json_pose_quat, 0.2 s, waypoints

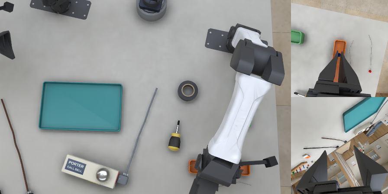R 311 -363 926, 66 42 -62, -18 89 41, 75. L 449 366 864, -7 41 -91, 99 17 0, 9. Camera 505 104 1782, -20 -5 -98, -24 97 0
{"right": {"position": [0.311, -0.363, 0.926], "rotation": [0.368, -0.004, 0.901, 0.232], "gripper": 0.075}, "left": {"position": [0.449, 0.366, 0.864], "rotation": [0.162, -0.631, -0.746, -0.136], "gripper": 0.009}}

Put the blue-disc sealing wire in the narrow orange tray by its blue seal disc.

{"left": {"position": [0.445, 0.376, 0.849], "rotation": [0.167, -0.638, -0.740, -0.129], "gripper": 0.006}}
